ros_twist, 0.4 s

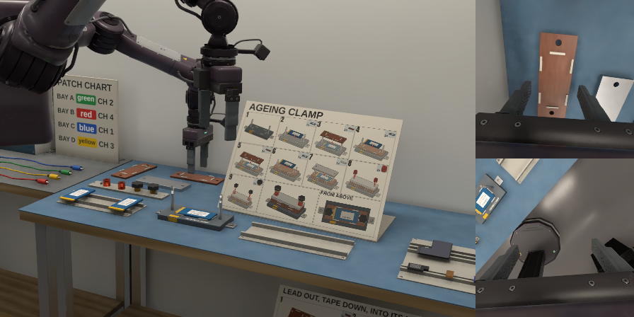R 413 -236 295, 0 0 -100, 0 -100 0, 110. L 617 332 40, 0 0 -100, -77 -64 0, 70. Base. Camera -67 -1270 549, 44 86 -27, 89 -45 4

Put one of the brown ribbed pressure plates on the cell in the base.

right_twist: {linear: {x: 0.000, y: -0.001, z: 0.000}, angular: {x: 0.00, y: 0.00, z: 0.00}}
right_gripper: {position: 0.110}
left_twist: {linear: {x: -0.002, y: 0.001, z: -0.060}, angular: {x: 0.00, y: 0.00, z: 0.00}}
left_gripper: {position: 0.070}
cmd_vel: {linear: {x: 0.000, y: 0.000}, angular: {z: 0.000}}
